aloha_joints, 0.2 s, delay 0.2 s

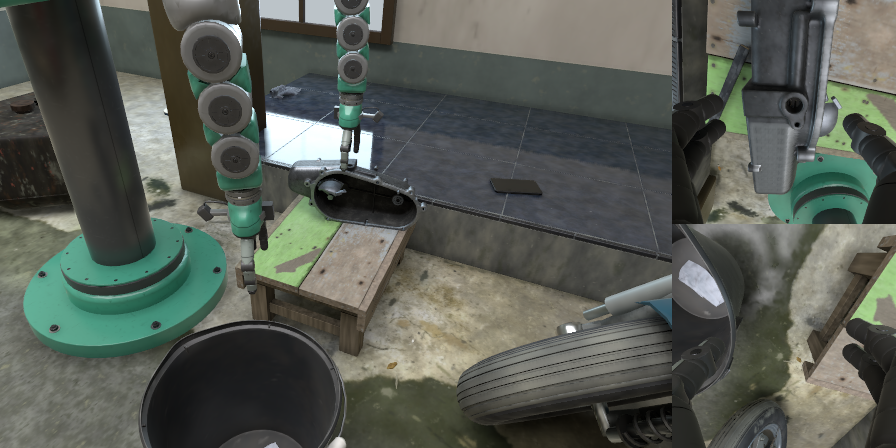R joints 43 31 -33 20 -3 2 -83, 513 -214 374, 3 6 -100, -32 95 4, 100, tips 0 -59 146, 12 58 147, -12 58 147. L joints -8 30 12 21 -2 3 80, 564 270 388, 0 0 -100, 8 -100 0, 99, tips 0 59 146, 12 -57 147, -12 -58 147. Camera 826 -808 903, -22 80 -55, 96 28 3
[-0.146, 0.521, 0.217, 0.358, -0.031, 0.048, 1.389, 0.78, 0.000, 0.059, 0.146, 0.012, -0.057, 0.147, -0.012, -0.058, 0.147, 0.755, 0.540, -0.575, 0.349, -0.052, 0.034, -1.454, 0.79, 0.000, -0.059, 0.146, 0.012, 0.058, 0.147, -0.012, 0.058, 0.147]

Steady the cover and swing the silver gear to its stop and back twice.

[-0.109, 0.534, 0.178, 0.351, 0.064, 0.046, 1.335, 0.71, 0.000, 0.053, 0.146, 0.012, -0.053, 0.147, -0.012, -0.055, 0.147, 0.758, 0.540, -0.575, 0.349, -0.052, 0.035, -1.453, 0.80, 0.000, -0.060, 0.146, 0.012, 0.058, 0.147, -0.012, 0.058, 0.147]
